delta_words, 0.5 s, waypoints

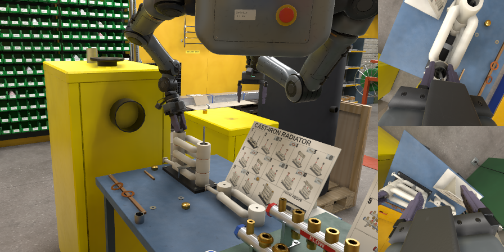R 279 260 1448, 0 100 0, 98 0 -18, 94. L -27 399 1458, 31 91 -29, -69 1 -72, 32. Base. Camera 608, 1 26 97, 100 -3 0

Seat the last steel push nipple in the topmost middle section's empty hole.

R right 0 L left 2 up 21 away 2 tipaway 0 open 13 B500500500
